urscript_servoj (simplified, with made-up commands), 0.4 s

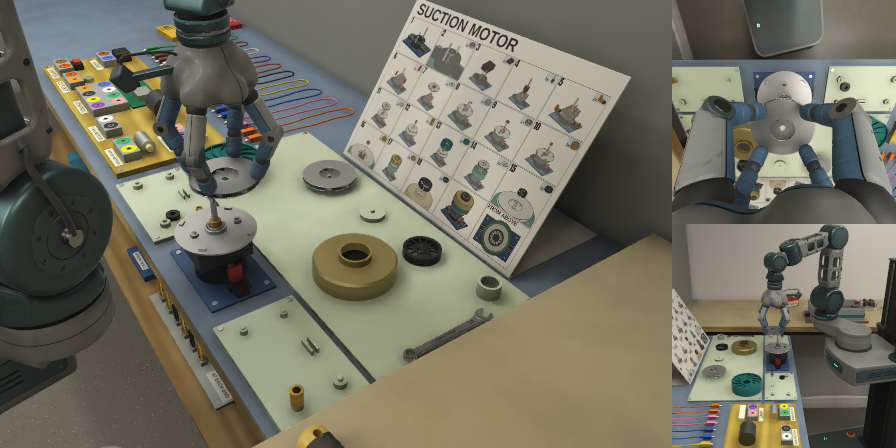R joints 63 -80 -10 124 1 65 -17, 392 -72 968, 1 0 -100, 84 55 1, 69, tips 0 -44 156, 41 0 157, 0 44 156, -47 0 157. Torso joints 538. Base. Camera 22 -642 1349, 58 57 -58, 71 -71 1
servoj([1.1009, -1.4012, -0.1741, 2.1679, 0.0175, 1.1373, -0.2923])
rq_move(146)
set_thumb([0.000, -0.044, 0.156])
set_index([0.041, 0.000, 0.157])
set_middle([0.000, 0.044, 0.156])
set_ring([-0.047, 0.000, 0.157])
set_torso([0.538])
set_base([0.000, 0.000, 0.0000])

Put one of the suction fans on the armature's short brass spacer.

servoj([1.1077, -1.4388, -0.2119, 2.2417, 0.0000, 1.1110, -0.2472])
rq_move(169)
set_thumb([0.000, -0.038, 0.155])
set_index([0.025, 0.000, 0.152])
set_middle([0.000, 0.033, 0.154])
set_ring([-0.033, 0.000, 0.154])
set_base([0.000, 0.000, 0.0001])
